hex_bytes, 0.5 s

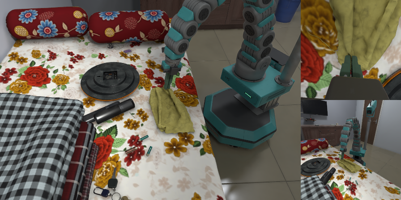R 73 730 830, -12 99 -2, -95 -12 -28, 2. Camera 771, -1 70 71, 100 1 0

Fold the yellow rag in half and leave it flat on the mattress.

7DF8698B34947A8806FED
